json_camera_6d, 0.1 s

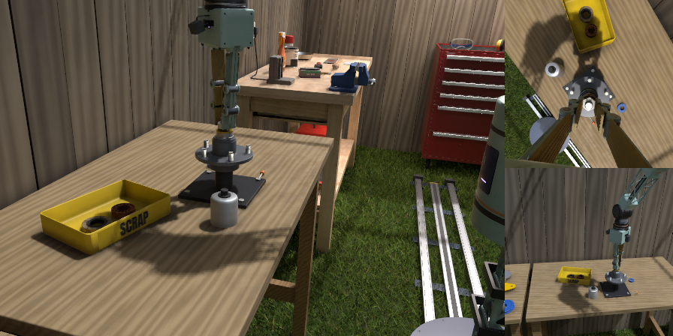R -65 -120 1062, -3 93 36, -51 -32 80, 29. Base. Camera 460, 3 -93 -36
{"arm": {"position": [-0.065, -0.120, 1.062], "rotation": [-0.861, 0.159, -0.482, -0.507, -0.322, 0.799], "gripper": 0.029}, "base": [0.000, 0.000, 0.000]}

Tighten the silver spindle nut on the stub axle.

{"arm": {"position": [-0.065, -0.121, 1.062], "rotation": [-0.862, 0.159, -0.482, -0.506, -0.322, 0.800], "gripper": 0.001}, "base": [0.000, 0.000, 0.000]}
